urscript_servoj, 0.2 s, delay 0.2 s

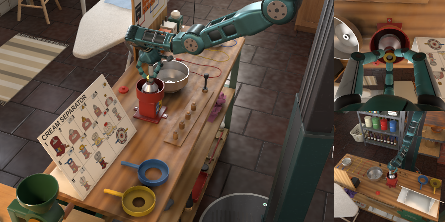R joints 21 47 38 -37 -102 -67, 524 -241 206, 0 -1 -100, 73 69 -1, 28, tips 0 -21 151, 20 11 152, -20 11 152. Torso joints 844. Base. Camera 309 1237 1290, 7 -76 -65, -99 -11 1
servoj([0.3682, 0.8224, 0.6690, -0.6426, -1.7884, -1.1692])
rq_move(207)
set_thumb([0.000, -0.021, 0.151])
set_index([0.020, 0.011, 0.152])
set_middle([-0.020, 0.011, 0.152])
set_torso([0.844])
set_base([0.000, 0.000, 0.0000])

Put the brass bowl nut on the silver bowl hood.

servoj([0.3601, 0.6037, 1.0931, -0.6811, -1.5345, -1.8183])
rq_move(202)
set_thumb([0.000, -0.023, 0.151])
set_index([0.020, 0.012, 0.151])
set_middle([-0.020, 0.012, 0.151])
set_base([0.000, 0.000, -0.0001])
